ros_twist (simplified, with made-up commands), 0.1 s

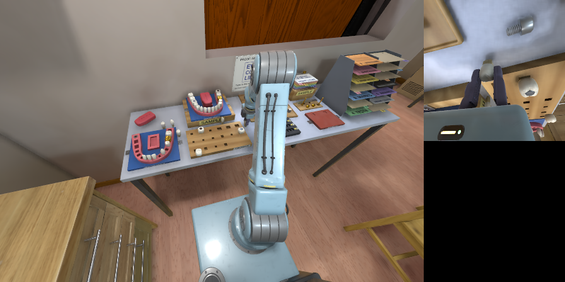R 554 -186 952, 0 -1 -100, -99 11 0, 23. Base. Head -14 51. Camera 14 166 1534, 61 -16 -78, -25 -97 0

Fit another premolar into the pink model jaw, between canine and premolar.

twist: {linear: {x: -0.001, y: 0.040, z: 0.091}, angular: {x: 0.08, y: -0.02, z: -0.18}}
gripper: {position: 0.017}
cmd_vel: {linear: {x: 0.000, y: 0.000}, angular: {z: 0.00}}
head: {pan: 0.00, tilt: 0.00}
